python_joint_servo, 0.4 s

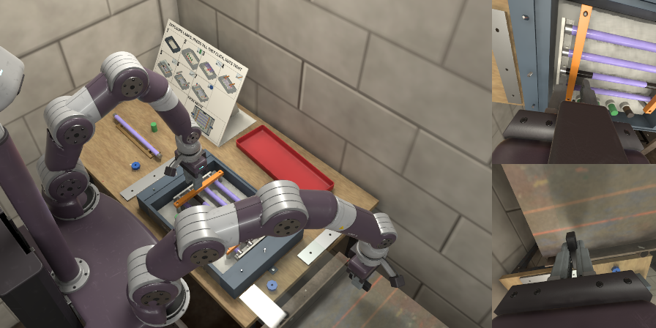R joints 31 43 20 68 0 51 -122, 480 -447 123, -1 0 -100, -100 -1 1, 14. L joints -12 22 31 106 0 22 13, 392 118 90, 0 0 -100, 1 -100 0, 27. Torso joints 769. Base. Camera -128 -682 1241, 45 48 -75, 73 -68 -1
right.servo_j([0.550, 0.743, 0.349, 1.179, -0.005, 0.882, -2.131])
right.gripper.move(0.014)
left.servo_j([-0.208, 0.379, 0.541, 1.845, -0.004, 0.379, 0.226])
left.gripper.move(0.027)
torso.move(0.769)
base.move(0.000, 0.000, 0.000)

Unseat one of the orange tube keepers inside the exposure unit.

right.servo_j([0.545, 0.754, 0.340, 1.166, -0.017, 0.910, -2.119])
right.gripper.move(0.007)
left.servo_j([-0.204, 0.441, 0.570, 1.812, -0.004, 0.320, 0.222])
